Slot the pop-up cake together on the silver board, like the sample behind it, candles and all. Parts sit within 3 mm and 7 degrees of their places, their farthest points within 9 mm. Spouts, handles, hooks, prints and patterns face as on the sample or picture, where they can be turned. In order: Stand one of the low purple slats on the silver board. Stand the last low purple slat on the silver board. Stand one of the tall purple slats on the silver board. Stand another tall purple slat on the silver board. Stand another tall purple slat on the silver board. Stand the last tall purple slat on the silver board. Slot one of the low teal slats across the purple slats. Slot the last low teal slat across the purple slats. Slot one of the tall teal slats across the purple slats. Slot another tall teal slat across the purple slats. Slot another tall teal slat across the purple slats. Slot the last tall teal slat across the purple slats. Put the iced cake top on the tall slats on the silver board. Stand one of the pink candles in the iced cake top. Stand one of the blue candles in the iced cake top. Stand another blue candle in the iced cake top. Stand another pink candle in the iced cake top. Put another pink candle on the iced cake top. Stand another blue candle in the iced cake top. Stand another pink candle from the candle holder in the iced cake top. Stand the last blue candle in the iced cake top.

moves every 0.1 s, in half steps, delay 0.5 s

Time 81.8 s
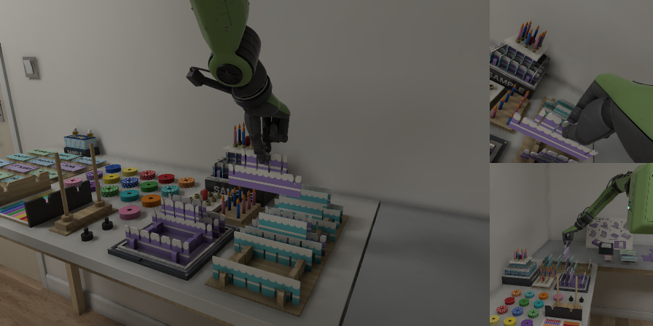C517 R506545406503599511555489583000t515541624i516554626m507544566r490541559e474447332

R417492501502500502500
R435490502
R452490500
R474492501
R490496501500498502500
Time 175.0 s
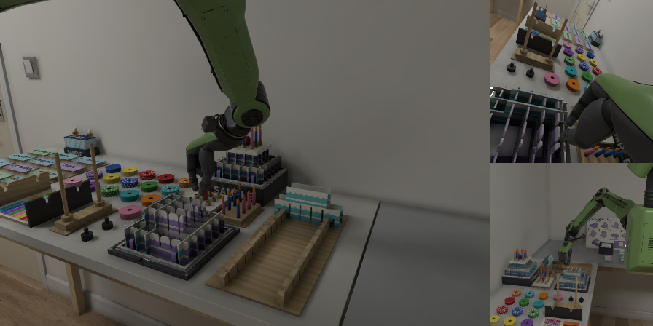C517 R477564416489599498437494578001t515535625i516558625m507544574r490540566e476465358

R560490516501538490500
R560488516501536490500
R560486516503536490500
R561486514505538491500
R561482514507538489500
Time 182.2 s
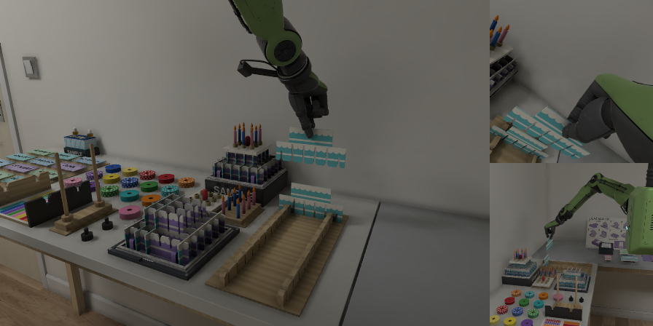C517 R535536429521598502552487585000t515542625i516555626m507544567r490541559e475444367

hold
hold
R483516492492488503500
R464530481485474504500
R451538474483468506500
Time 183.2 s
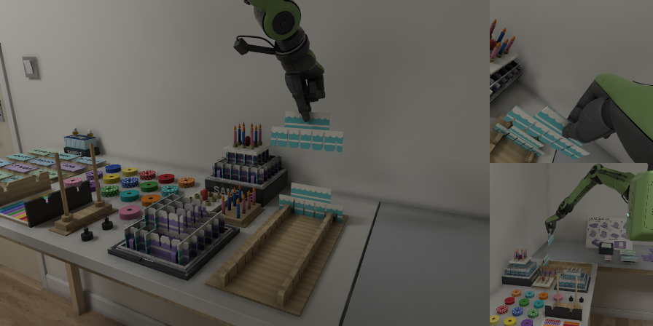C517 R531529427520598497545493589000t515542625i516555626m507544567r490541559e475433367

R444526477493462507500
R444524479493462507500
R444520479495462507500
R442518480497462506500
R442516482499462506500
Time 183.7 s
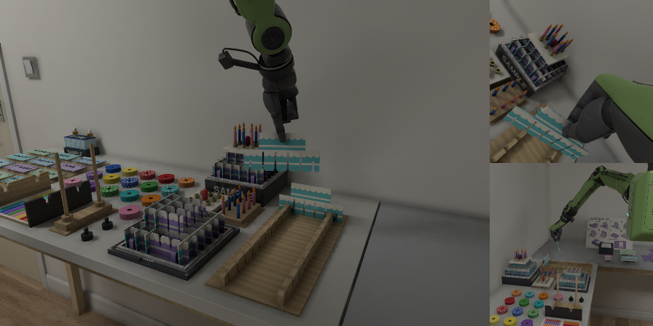C517 R517538420517598490515507599000t515542625i516555626m507544567r490541559e476436362

R444514483501462506500
R444514483505462507500
R443510485507462507500
R443508485507462507500
R443504487509464507500
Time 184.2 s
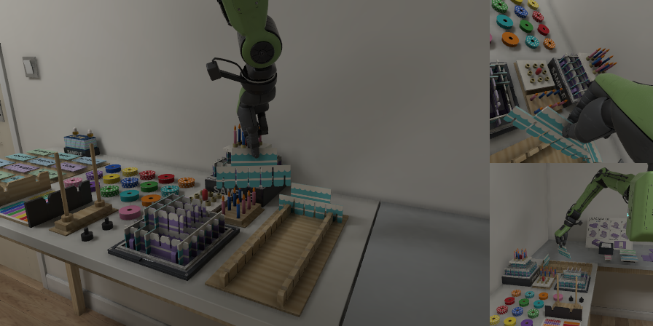C517 R502544415514599491480512597000t515542625i516555626m507544567r490541559e476438358

R443504487511464507500
R443500487513464506500
R445498489515464506500
R445496489515466506500
R449496491515470506500
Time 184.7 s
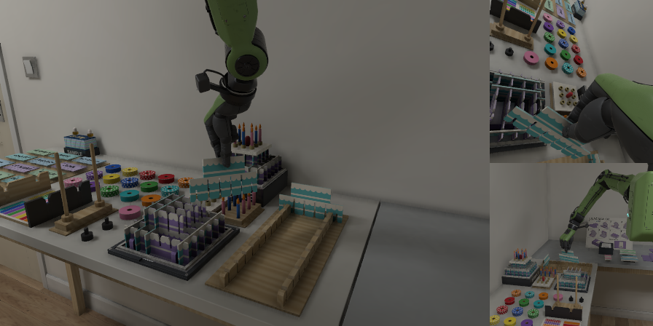C517 R488548410511599500447506585000t515542625i516555626m507544567r490541559e477440354

R457494492515474506500
R474496495510484503500
R490498499
R498500500500498502500
hold
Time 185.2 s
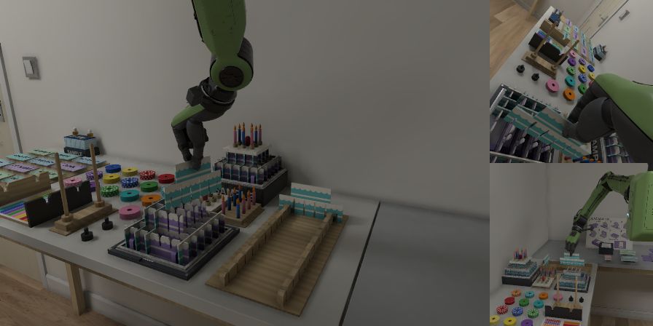C517 R473548408503599515423493564000t515542625i516555626m507544567r490541559e477443349

hold
hold
R498498498500500502500
hold
hold
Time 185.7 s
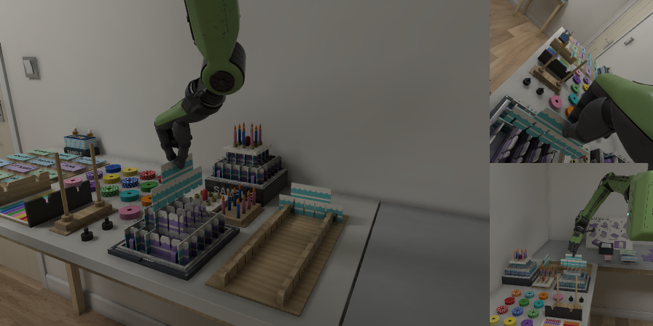C517 R466547407498598522416487553000t515542625i516555626m507544567r490541559e477444347

hold
R500504500
R500518500e500516500
R500534500e500534500
R500548500e500544500
R500556502e500548500
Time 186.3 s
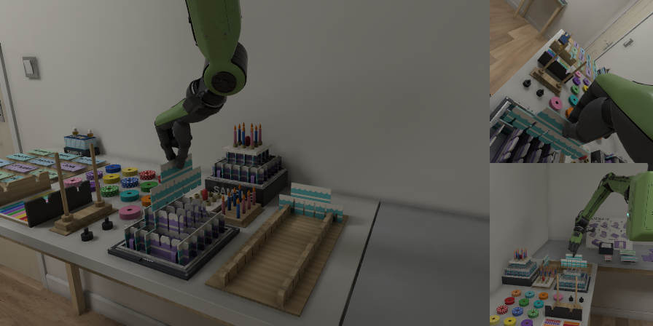C517 R466547407497598522416486552000t515542625i516555626m507544567r490541559e477444347

R500556502e500548500
R500550502e500546500
R502538502e500542502
R502520502
hold
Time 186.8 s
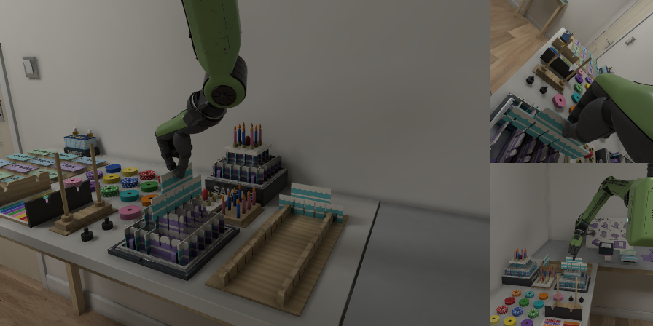C517 R466553406497598522416486553000t515542625i516555626m507544567r490541559e477450347

Rt503507498r500501500
hold
hold
hold
hold
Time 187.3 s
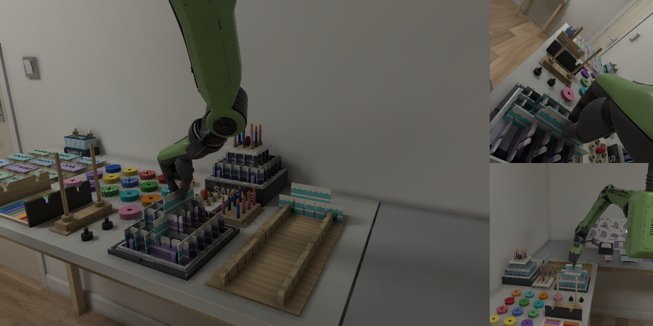C517 R467564407497598522416486553000t515542625i516555626m507544567r490541559e477461347

R500502500
R500514500e500514500
R500530502e500530500
R500540502e500540500
R500538500e500538500
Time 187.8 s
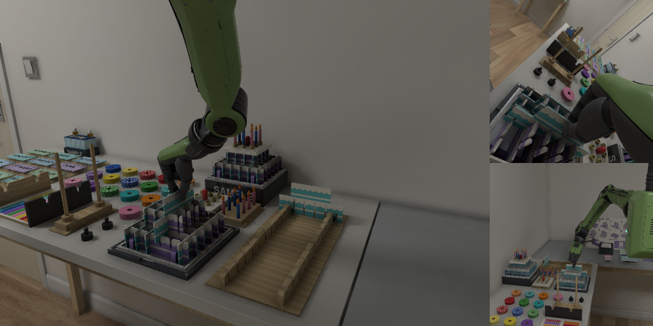C517 R467564407497598522416486553000t516542625i516555626m507544567r490542559e477461347

R500526500e500524500
hold
hold
hold
hold
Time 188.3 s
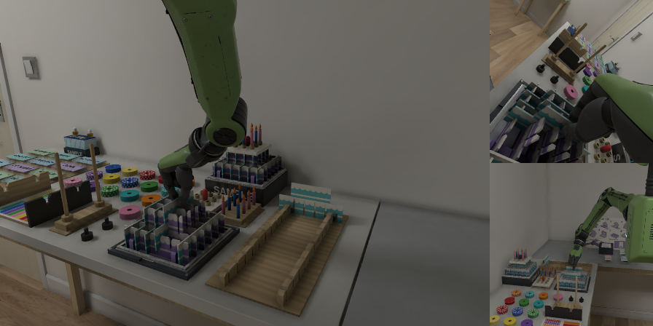C517 R466569407497598522416486553000t516542625i516555626m507544567r490542559e477466347

Rt501505498i501495498
Rt500502499i500498499
Rt500499500i500501500
Rt500498500i500502500
Rt501497500i500503500
Rt500496500i499504500
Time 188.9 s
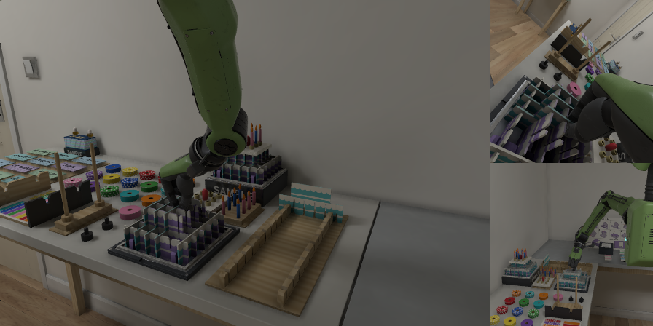C517 R466572407497598522416486553000t516542625i516555626m507544567r490542559e477469347

hold
hold
Rt500499500
hold
R500496500500500502500
R504474502498496512500
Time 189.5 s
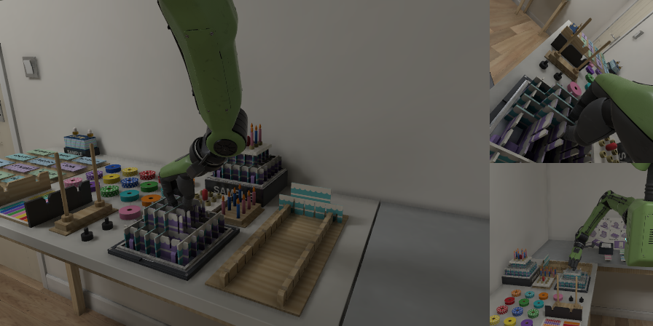C517 R466572407497598522416486553000t516539625i516559626m507544567r490542559e477469347

R512454504497496520500t500499500i500499500m500500501r500500501
R529460508492506515500m500499503r500499504
R543480512483520504500i500498500m500500505r500499505
R553494515480528495500m500500505r500499505
R552500517481530492500i500499499m500499503
R552500517483532492500i500499499m499500502
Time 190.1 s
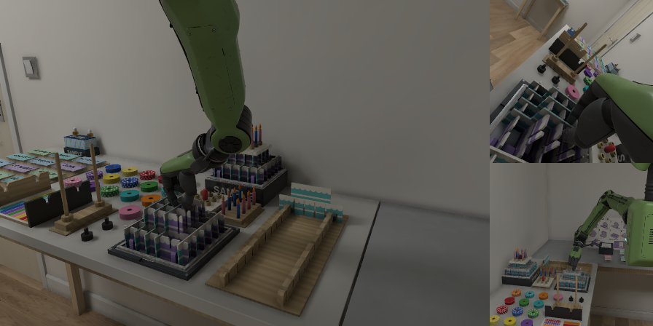C517 R467568407492597521416482551001t515537625i515560626m507544567r490542559e477469348

R552498517485532492500m499500502
R554496517487532490500
R554494519489534491500
R554492519491534491500
R554488521491534491500
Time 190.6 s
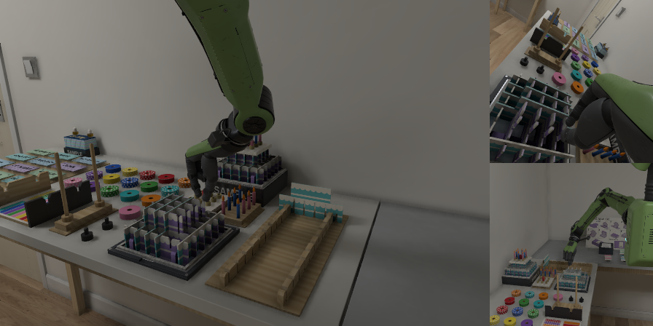C517 R479565410494599509429489569000t515536625i516558626m507543573r490540565e477465351

R554486521493534491500
R554484521495536491500
R554482521497536492500
R554480523497536492500
R554478523499536492500
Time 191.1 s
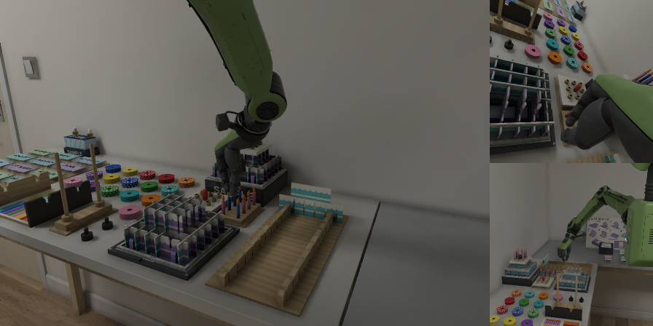C517 R493563414502600499452502588000t515536625i516558625m506543574r490540565e476463355

R554476523501536492500
R553472525505534493500
R551470525505534493500
R551468527507534491500
R551466527509534491500
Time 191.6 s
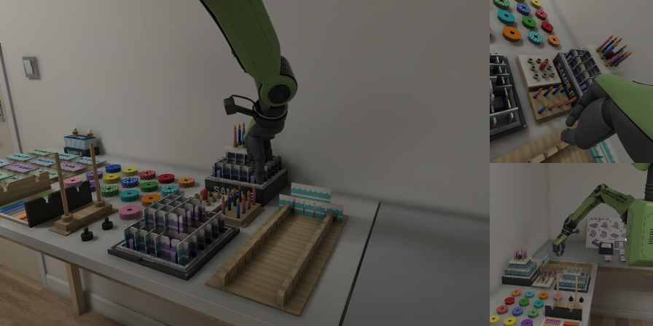C517 R508558420507599493483508598000t515536625i516558625m506543574r490540565e476460360

R551462527511534491500
R551460527513534494500
R549458528515534494500
R547458528515532494500
R541458525515526494500
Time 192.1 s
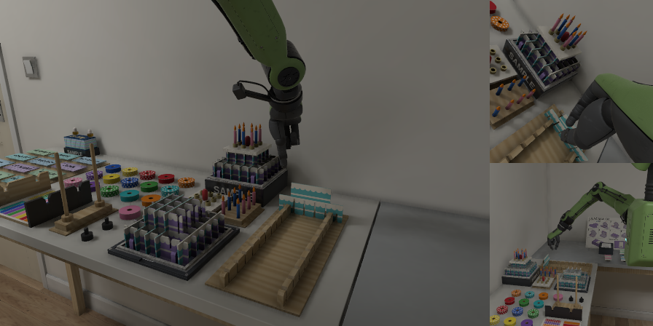C517 R522551426512599495514504599000t515536625i516558625m506543574r490540565e475457364

R532464520513522494500
R519478512509512495500
hold
hold
R498500500500500500500
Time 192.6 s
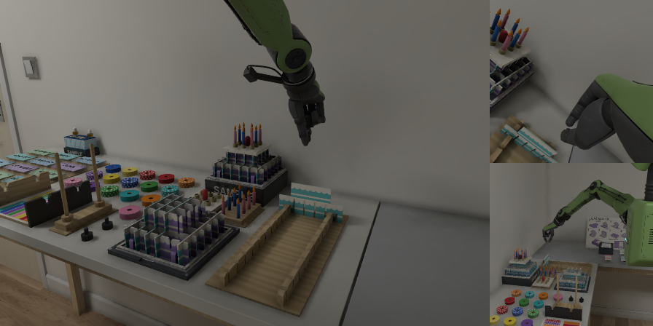C517 R535540434517599502543491590000t515536625i516558625m506543574r490540565e474454369

R498502500
R498508500e500508500
R500522500e500522500
R500536500e500538500
R502550500e499546504
R502560500e499550508
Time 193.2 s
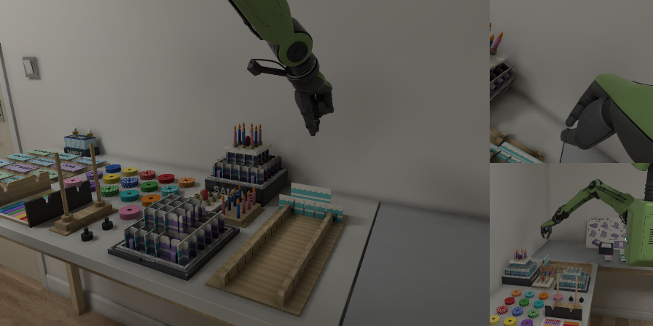C517 R538536436519598506549485586000t515536625i516558625m506543574r490540565e473453370

R500556502e499550506
R500550502e500546502
R500546500e500546500
R500546500e500546500
R500548500e500546500
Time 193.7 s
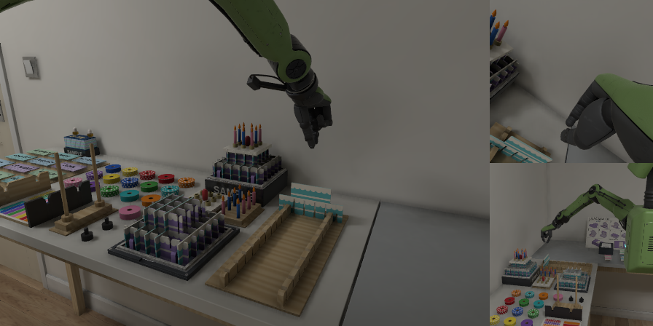C517 R538545436519598506549485586000t515536625i516558625m506543574r490540565e473460370

R500548502e500546502
R502540500e500544498
R502526500e501536496
R500510500
hold
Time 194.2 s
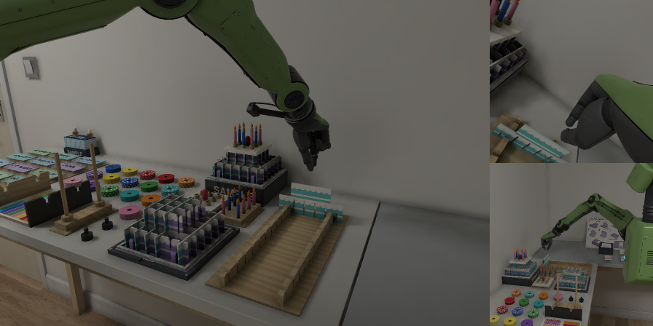C517 R538558436520598505550485586000t515536625i516558625m506543574r490540565e473473371

hold
hold
hold
R500518500496502499500
R498532502494506497500
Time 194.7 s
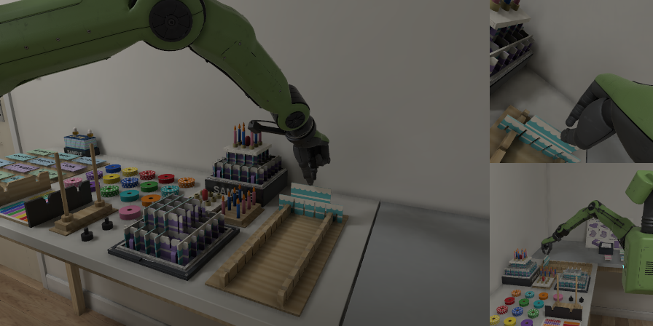C517 R538565436519598506549485586000t515536625i516558625m506543574r490540565e473482370

R498536504494506497500
R498528504494504497500
R500516500
R500506500
R500500500
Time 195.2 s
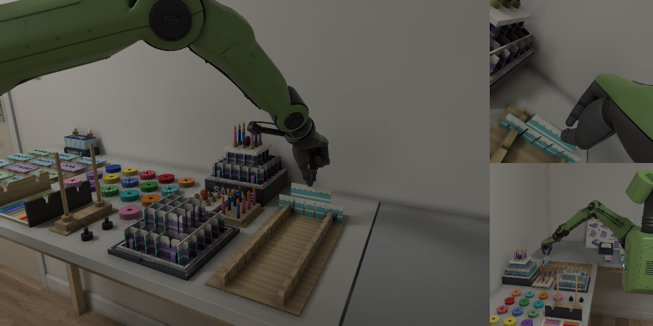C517 R538567436520598504550486586000t515536625i516558625m506543574r490540565e473483371

hold
Rt500505500i501496500
Rt500506500
Rt500506500i501495500
Rt500502499
Rt500506498i500495498m500500499r500500499
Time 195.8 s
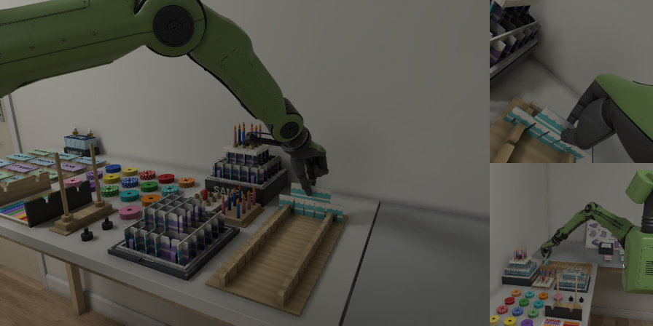C517 R538572436521598501552488585000t515536625i516558625m506543574r490540565e473485375

Rt500507497i500494497m501500497r500500497
Rt501508498i501494498
Rm500500497r500500497
Ri501493498m500500497r500500497
Rm500500497
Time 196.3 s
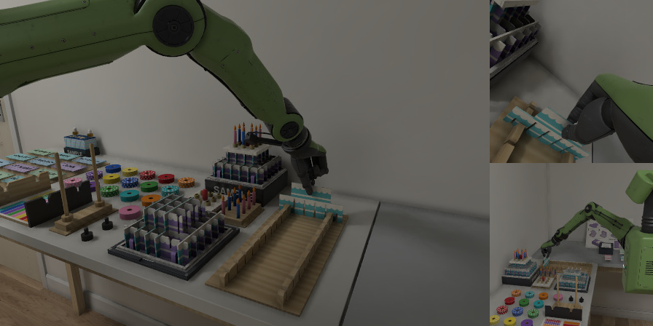C517 R538572436521598501552488585000t515540625i517554626m506543574r490540565e473485375

hold
Rm500500498r500501499
R500494500
R500484500e500486500
R500472500e500472500
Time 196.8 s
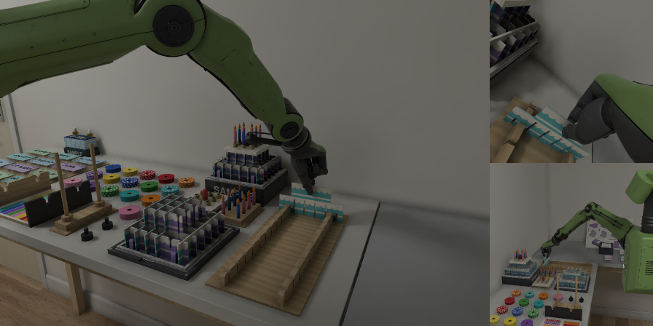C517 R538572436521598501552488585000t515541625i516554626m506543569r490541560e473485375

R498462500e500462500
R496454499e501456496
R498446500e501452494
R498444500e501450494
R498448500e501452496
R498452500e500454498
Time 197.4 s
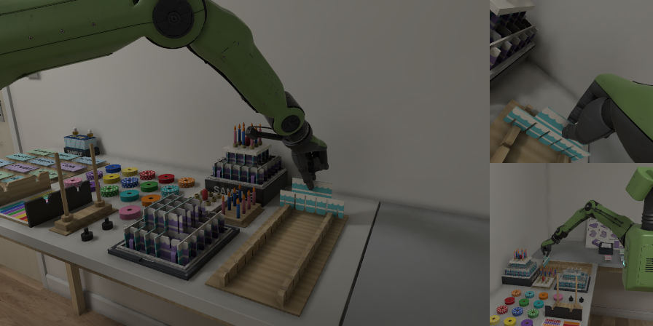C517 R538568436521598501552488585000t515541625i516554626m507543567r490541559e473482375

R498452500e500454498
R498452500e500454498
R498452500e500454500
R498452500e500454500
R498450500e500454498
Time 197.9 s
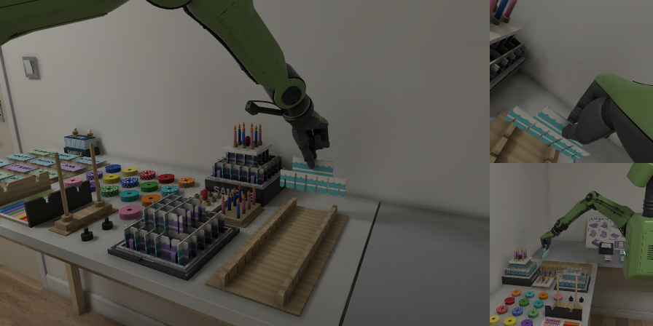C517 R538555436521598502551487585000t515541625i516554626m507543567r490541559e473469374

R498452500e500454498
R498450500e500454498
R498450500e500454498
R500450500e500454498
R498452498e500454500
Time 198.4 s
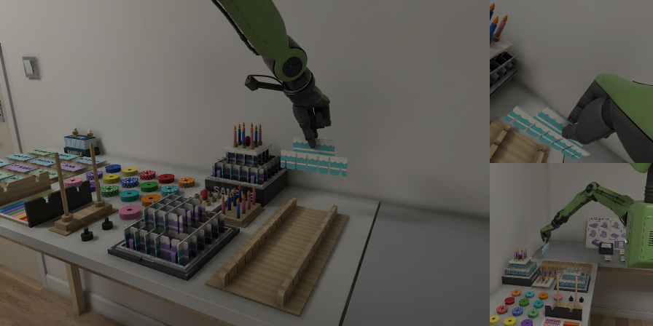C517 R538543436521598502551487585000t515541625i516554626m507543567r490541559e473457374

R498454500e500454500
R498454500e500454500
R498458500e499456504
R498466500e499460506
R500476500e499472504
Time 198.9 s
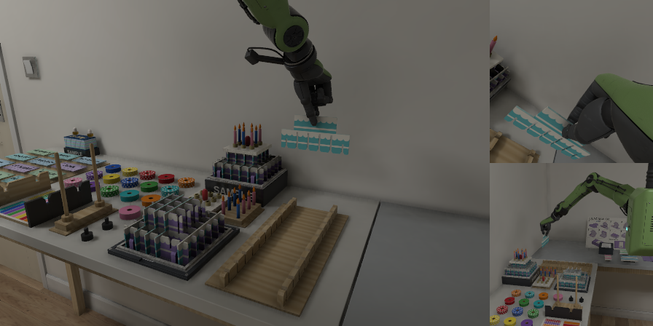C517 R538530436521598502551487585000t515541625i516554626m507543567r490541559e473444374

R500488500e500488502
hold
hold
hold
hold
